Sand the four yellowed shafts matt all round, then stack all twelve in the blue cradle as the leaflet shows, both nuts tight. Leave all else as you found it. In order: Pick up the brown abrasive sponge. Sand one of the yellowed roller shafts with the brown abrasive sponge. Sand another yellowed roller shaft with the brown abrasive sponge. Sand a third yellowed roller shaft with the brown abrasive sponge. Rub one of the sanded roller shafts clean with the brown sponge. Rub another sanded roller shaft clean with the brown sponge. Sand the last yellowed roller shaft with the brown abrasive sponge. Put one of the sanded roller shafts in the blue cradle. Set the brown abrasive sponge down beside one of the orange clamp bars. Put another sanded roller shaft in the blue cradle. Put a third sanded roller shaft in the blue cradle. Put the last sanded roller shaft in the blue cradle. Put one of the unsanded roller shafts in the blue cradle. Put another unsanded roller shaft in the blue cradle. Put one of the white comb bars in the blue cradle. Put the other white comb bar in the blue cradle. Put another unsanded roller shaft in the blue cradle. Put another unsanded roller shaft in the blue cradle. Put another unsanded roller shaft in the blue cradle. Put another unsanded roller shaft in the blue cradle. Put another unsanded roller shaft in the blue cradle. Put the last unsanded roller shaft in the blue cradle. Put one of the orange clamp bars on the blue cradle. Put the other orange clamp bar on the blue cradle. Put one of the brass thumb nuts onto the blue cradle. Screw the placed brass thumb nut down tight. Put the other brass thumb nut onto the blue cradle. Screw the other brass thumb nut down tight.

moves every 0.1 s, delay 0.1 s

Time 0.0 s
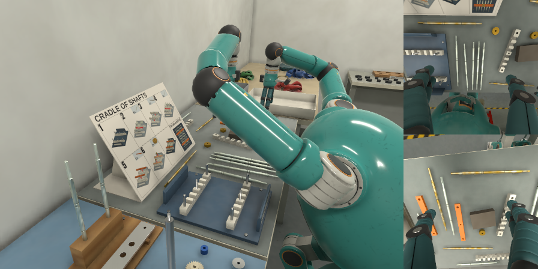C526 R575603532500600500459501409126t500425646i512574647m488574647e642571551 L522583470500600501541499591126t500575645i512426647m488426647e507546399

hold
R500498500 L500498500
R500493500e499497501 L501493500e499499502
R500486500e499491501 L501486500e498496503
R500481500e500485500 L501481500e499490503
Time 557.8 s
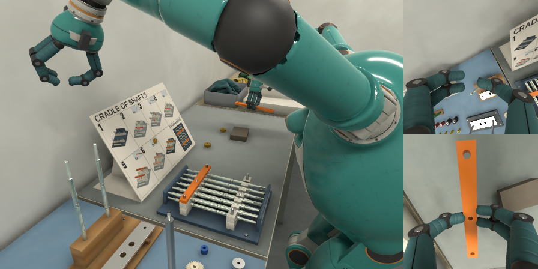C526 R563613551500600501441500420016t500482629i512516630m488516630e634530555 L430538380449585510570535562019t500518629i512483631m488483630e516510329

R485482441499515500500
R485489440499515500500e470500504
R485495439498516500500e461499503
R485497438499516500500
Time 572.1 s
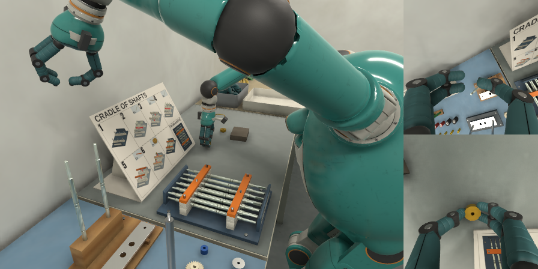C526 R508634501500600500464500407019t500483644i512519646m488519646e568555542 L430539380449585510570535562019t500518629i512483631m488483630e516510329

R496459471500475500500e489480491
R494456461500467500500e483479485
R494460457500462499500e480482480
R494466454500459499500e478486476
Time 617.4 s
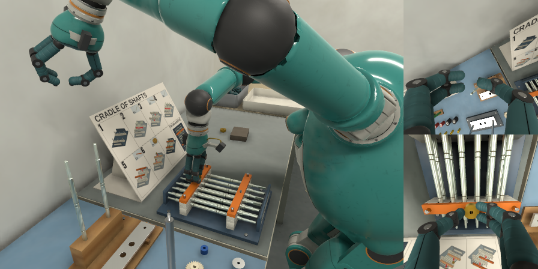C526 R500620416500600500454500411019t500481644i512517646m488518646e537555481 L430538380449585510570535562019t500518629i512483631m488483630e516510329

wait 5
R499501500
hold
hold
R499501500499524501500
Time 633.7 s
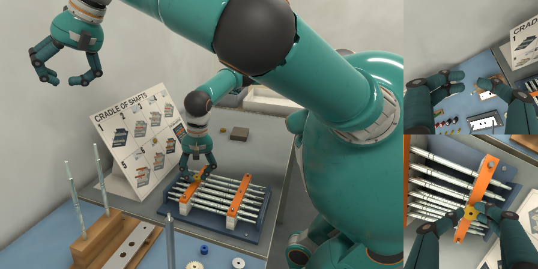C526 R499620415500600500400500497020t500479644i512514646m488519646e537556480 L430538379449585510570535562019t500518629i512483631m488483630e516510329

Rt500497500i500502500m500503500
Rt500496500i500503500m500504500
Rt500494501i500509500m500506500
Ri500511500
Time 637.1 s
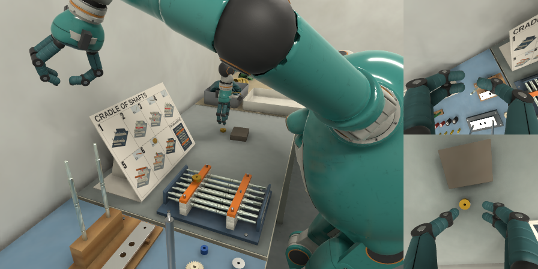C526 R527623537500600500463500407042t500470645i512529647m488529646e597548557 L430538380449585510570535562019t500518629i512483631m488483630e516510329

R501500504500499500500
hold
hold
hold
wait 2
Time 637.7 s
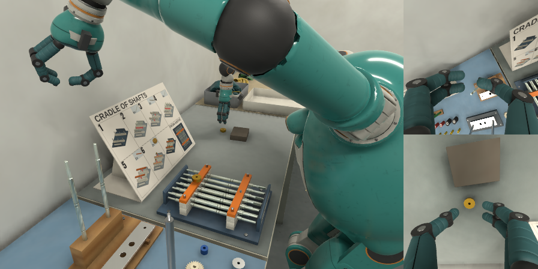C526 R527623539500600500465500407042t500470645i512529647m488529646e599548557 L430539380449585510570535562019t500518629i512483631m488483630e516510329

R500501500
hold
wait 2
R499504500
R499510501
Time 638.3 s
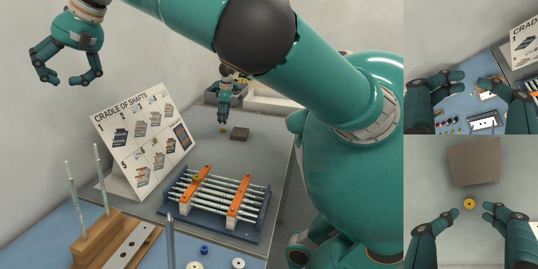C526 R527624539500600500465500407042t500470645i512529647m488529646e598549557 L430538380449585510570535562019t500518629i512483631m488483630e516510329

R499518502
R499524503
R499524503
R499521502e496506499
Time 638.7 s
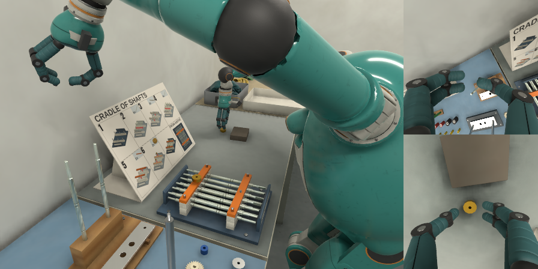C526 R527632540500600500464500407042t500470645i512529647m488529646e597552557 L430539380449585510570535562019t500518629i512483631m488483630e516510329

R499515501
R499509500
R500504500
hold
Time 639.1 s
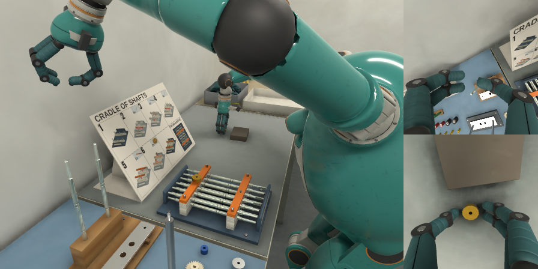C526 R526637540500600499464500407042t500470645i512529646m488529646e596554556 L430538380449585510570535562019t500518629i512483631m488483630e516510329

hold
Rt500508500i500492500m500492500
Rt500512500i500488500m500489500
Rt500512500m500489500
Rt500503499i500498499m500498499
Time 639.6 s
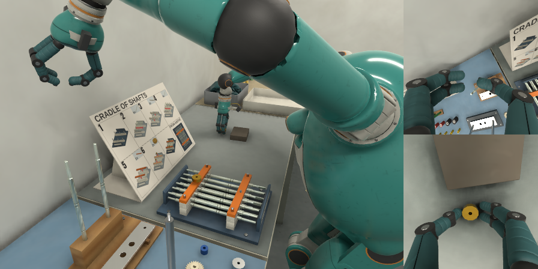C526 R527637540500600499464499407024t500479645i512520647m488520646e596554556 L430539380449585510570535562019t500518629i512483631m488483630e516510329

Rt500510495i500493497m500493497
R500501500t500521490i500485494m500484494
Rt500528485i500478491m500477491
hold
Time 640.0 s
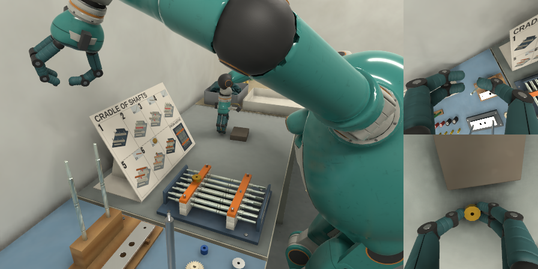C526 R527638540500600500464500407020t500482643i512519645m488519645e596554556 L430539380449585510570535562019t500518629i512483631m488483630e516510329

Rt500528486i500477491m500476490
Rt500527486
hold
Ri500477490
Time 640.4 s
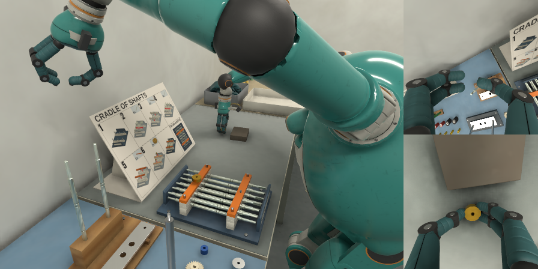C526 R527638540500600500464500407019t500483643i512518645m488519645e596554556 L430538380449585510570535562019t500518629i512483631m488483630e516510329

hold
R500498500
R500495500
R500488500
R500480499500499500500
R500471488500492500500
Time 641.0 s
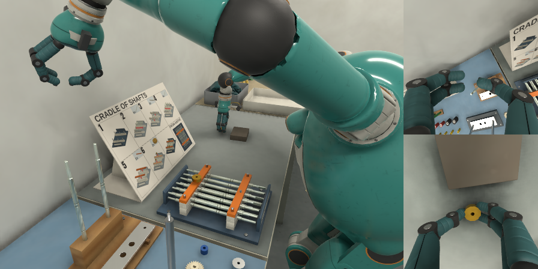C526 R527634540500600500465500406019t500483643i512518645m488519645e597552557 L430538380449585510570535562019t500518629i512483631m488483630e516510329

R500466469500480500500
R500464454500471500500
R500464448500467499500
R500467445500464499500e479488492
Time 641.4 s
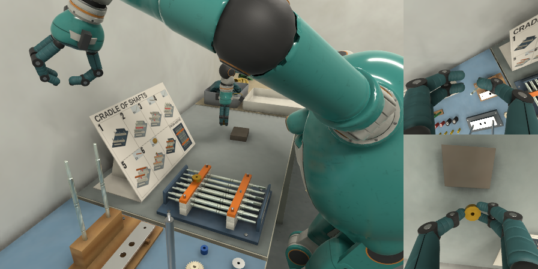C526 R527619526499600500496500400019t500483643i512518645m488519645e594547556 L430538380449585510570535562019t500518629i512483631m488483630e516510329

R500471443500463499500e475490490
R500478441499462499500e470494487
R501485438499460499500
R501491437500459500500
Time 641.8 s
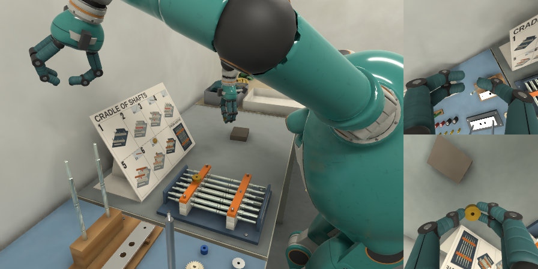C526 R528608501500600500551500414019t500483643i512518645m488519645e581544550 L430538380449585510570535562019t500518629i512483631m488483630e516510329

R501496436500458500500
R501499434499457500500t500526487m500475489
R501500434499457499500e455503463
R501500435500458499500
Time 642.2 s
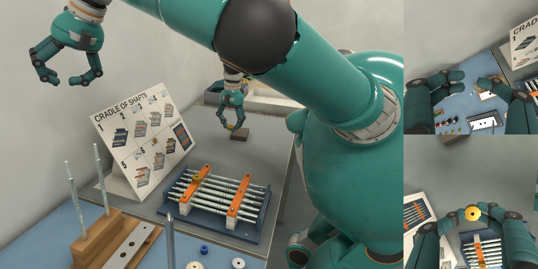C526 R529606476500600500589500455019t500483643i512518645m488519645e567546541 L430539380449585510570535562019t500518629i512483631m488483630e516510329

R501501435500458500500
R501502435499458501500
R501505436499457500500
R501508436500457500500
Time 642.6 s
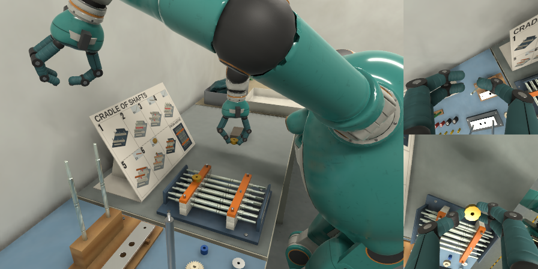C526 R530607445500600500597500525019t500483643i512518645m488519645e546548515 L430538380449585510570535562019t500518629i512483631m488483630e516510329

R501511436500458500500e477504441
R502514439500460500500e483505442
R501515441499461501500e489507444
R501514451499467501500
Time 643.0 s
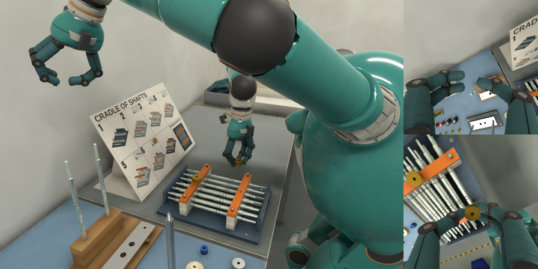C526 R531612417501600501564499577019t500483643i512518645m488519645e538551489 L430538380449585510570535562019t500518629i512483631m488483630e516510329

R500509466499477501500
R500505481499487500500
R500502493
R500500499500499500500
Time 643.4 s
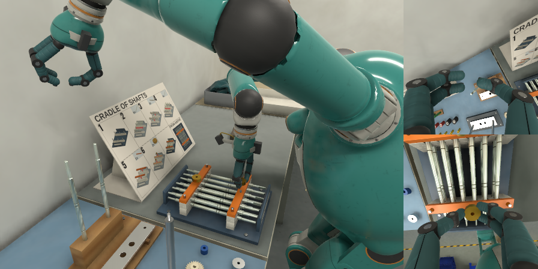C526 R531616404501600500538500593019t500483643i512518645m488519645e537553479 L430539380449585510570535562019t500518629i512483631m488483630e516510329

R500500501500500501500
hold
hold
R499504499
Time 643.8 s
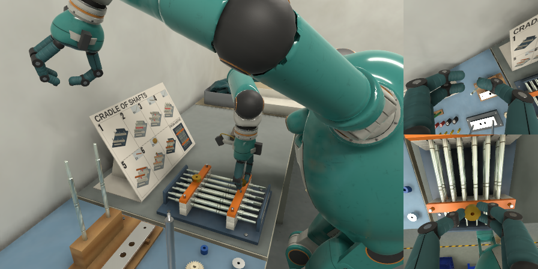C526 R531616404500600500538500593019t500483643i512518645m488519645e537553479 L430538380449585510570535562019t500518629i512483631m488483630e516510329

R499508497t500526488i500476489
R499508498
R500506499
R500505500
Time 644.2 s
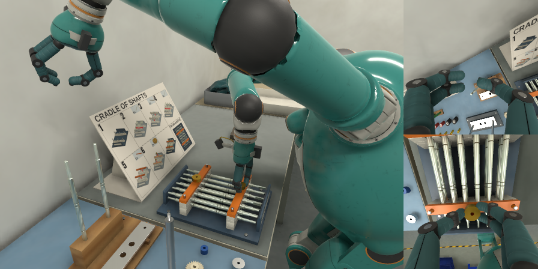C526 R531619404500600500538500593019t500482644i512518645m488518645e537554478 L430539380449585510570535562019t500518629i512483631m488483630e516510329

R500503500
hold
hold
hold
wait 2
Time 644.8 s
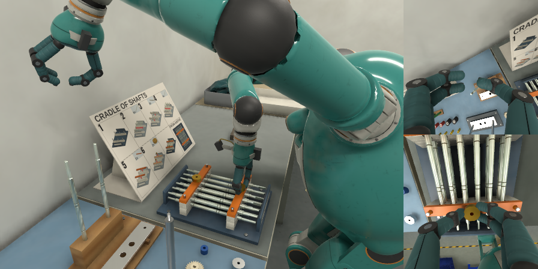C526 R531620403500600500538500593019t500482644i512517645m488518645e537555478 L430539380449585510570535562019t500518629i512483631m488483630e516510329

R499501501500524500500
R499501501500547500500
R499501501499556500500
R499501501499558500500e500502502
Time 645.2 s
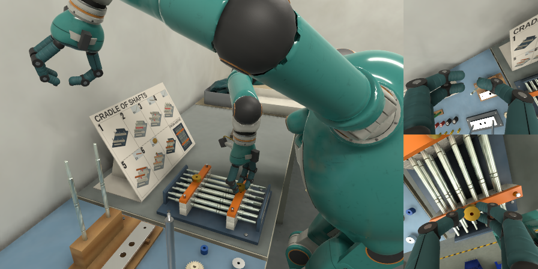C526 R530620404500600500581500559019t500482644i512517645m488518645e538556479 L430539380449585510570535562019t500518629i512483631m488483630e516510329

R499502502500558500500
R500502502500558500500
R501501501500558501500
R501502502500558501500t500528486i500478491m500477490
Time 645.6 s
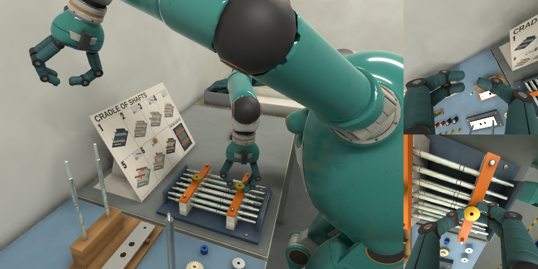C526 R530620405500600500597500478019t500482644i512517645m488518645e538558479 L430539380449585510570535562019t500518629i512483631m488483630e516510329

R501502502499558500500e500504502
R501502502499558500500
R501502501500558500500
R501502501500558500500
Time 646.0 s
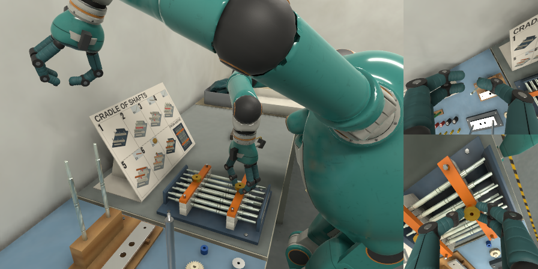C526 R531620405500600500547500412019t500482644i512517645m488518645e538560480 L430538380449585510570535562019t500518629i512483631m488483630e516510329

R502502500500558500500
R502502500500558500500
R502502500500558501500e501506500
R502502500500558501500
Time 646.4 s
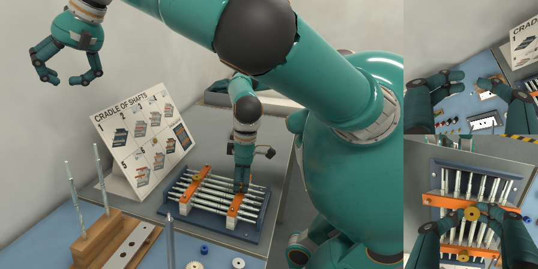C526 R531620405500600500464500407019t500482644i512517645m488518645e538563480 L430538380449585510570535562019t500518629i512483631m488483630e516510329

R502502499499557500500
R502502498499558500500
R501502499500558500500e502508497
R500503498500558500500
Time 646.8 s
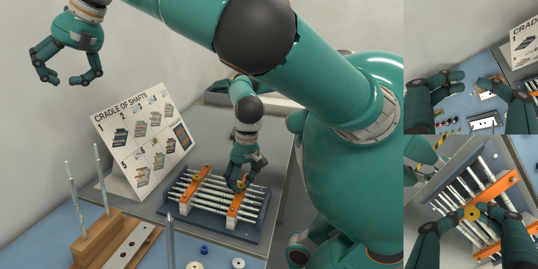C526 R532619405500600500406500466019t500482644i512517645m488518645e539566479 L430538380449585510570535562019t500518629i512483631m488483630e516510329

R500503498500558500500
R500503499500558500500
R500503499500558500500e502510498
R500503499500558501500
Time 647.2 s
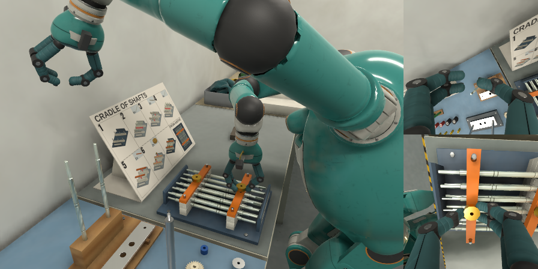C526 R532620404500600500413500549019t500482644i512518645m488518645e540571478 L430539380449585510570535562019t500518629i512483631m488483630e516510329

R500501500500558501500
R499501500500554500500
R500501500500534500500
R500501500500513500500
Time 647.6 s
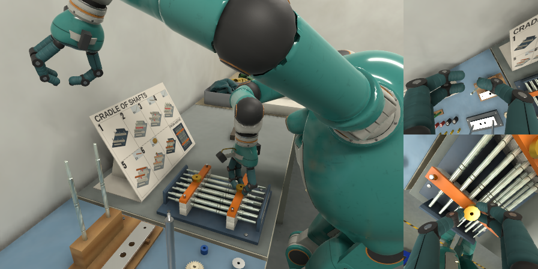C526 R531620403500600500466500594019t500482644i512517645m488518645e541575477 L430538380449585510570535562019t500518629i512483631m488483630e516510329

hold
hold
R500500500
R500499500
R500498500
R500497500
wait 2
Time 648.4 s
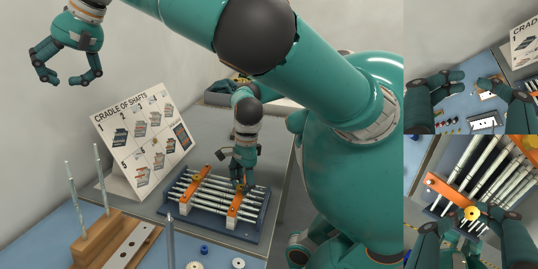C526 R531620403500600500468500595019t500482644i512518645m488518645e541575477 L430538380449585510570535562019t500518629i512483631m488483630e516510329

hold
Rt500515494i500488496m500488496
R500497500500497500500t500499500i500499500m500499500
R500495501500484500500t500498500i500501500m500501500
R499495501500469500500t500498500i500502500m500502500e496488503
R499497500500455500500t500498499i500503499m500504499e496486503
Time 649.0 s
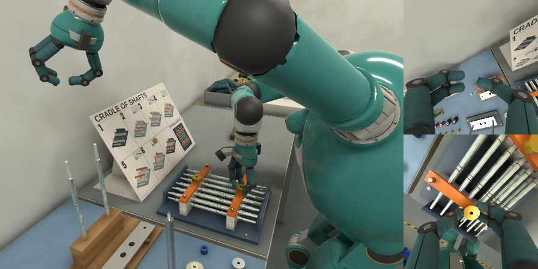C526 R531618404500600500453500588024t500478645i512519646m488519646e540572477 L430538380449585510570535562019t500518629i512483631m488483630e516510329

R499499500500446499500t500498500i500503500
R500500501501442499500i500503500
R500501501501441500500t500499500m500501500
R499500500500441500500
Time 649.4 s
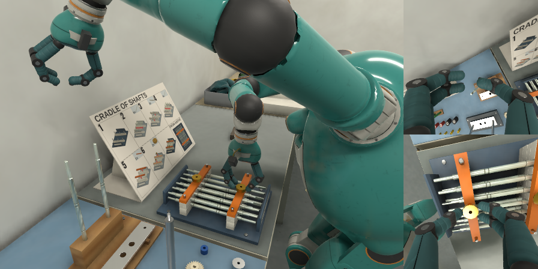C526 R531618404500600500404500527029t500476645i512522646m488522645e539568478 L430539380449585510570535562019t500518629i512483631m488483630e516510329

R500500500500441499500
R500500500501441499500
R500500500500440500500e498489501
R500500500500440500500t500499500i500501500m500501501
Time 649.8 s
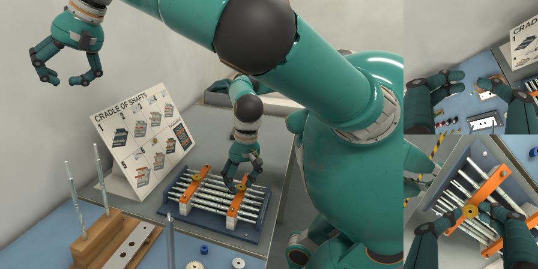C526 R531618404500600500412500452030t500476645i512523646m488523645e539565478 L430539380449585510570535562019t500518629i512483631m488483630e516510329

R499500500500441499500
R499500500501441499500
R500500500501441500500
R500500500500441500500i500501500m500501500
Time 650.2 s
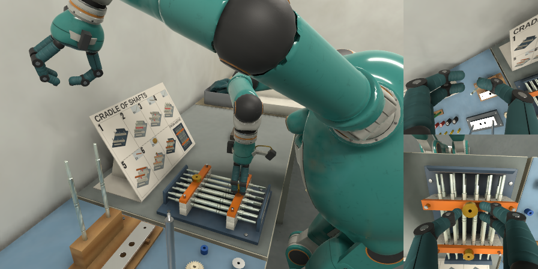C526 R531618404500600500482500402032t500475645i512523646m488524646e538562478 L430539380449585510570535562019t500518629i512483631m488483630e516510329

R500500500500440499500t500499501i500502501
R500499500501440500500m500502501
R500500500501441500500t500499501
R500500500500441500500t500499500e499492500
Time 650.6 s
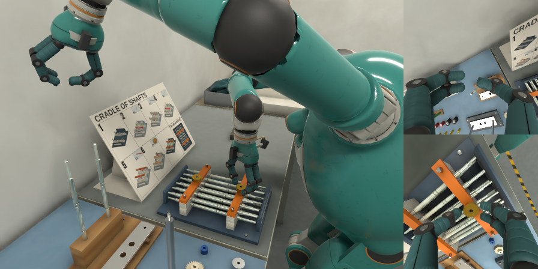C526 R531618404500600500573500432034t500474645i512525647m488525646e538559478 L430539380449585510570535562019t500518629i512483631m488483630e516510329

R500500500500441499500
R500500500501441500500
R500500500501440500500
R500500500500440500500
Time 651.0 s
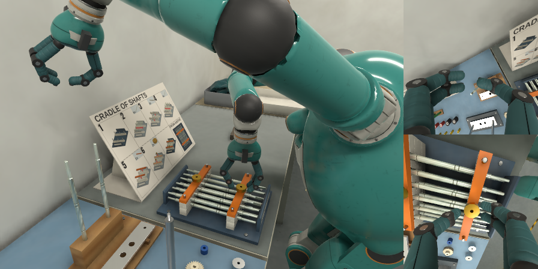C526 R531618404500600500599500513036t500473645i512525647m488526647e538556478 L430539380449585510570535562019t500518629i512483631m488483630e516510329

R500500500500441499500
R500500500501441499500
R500500500501445500500
R500502500500465500500
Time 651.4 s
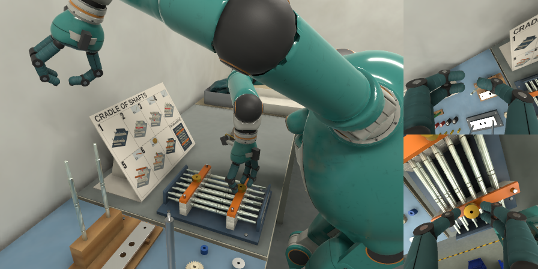C526 R531618404500600500553500585036t500473645i512525647m488526647e537555478 L430538380449585510570535562019t500518629i512483631m488483630e516510329

R500503500t500504500i500495500m500495500
R499503500t500510500m500489500
R500502500t500510500i500494500m500494500
R500501500t500505500i500494500m500494500
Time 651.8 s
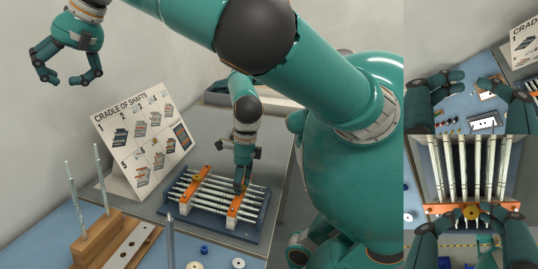C526 R531619404500600500535500594029t500476645i512523647m488522647e537556478 L430538380449585510570535562019t500518629i512483631m488483630e516510329

R500501500500504500500t500499500i500494500m500499499e500497500
R500501500500524500500t500507497i500496498m500493497e500498500
R500501500500546501500t500519492i500489495m500484494
R501500500499556501500t500528486i500483492m500476490
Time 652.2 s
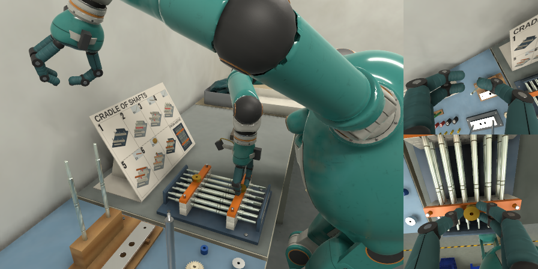C526 R531620404500600500556500583022t500480645i512517646m488520647e538556478 L430538380449585510570535562019t500518629i512483631m488483630e516510329

R501500499499558500500t500527487i500483493
R501500499499558500500m500476490
R501499498499558500500e500502499
R501499498499558500500m500475490
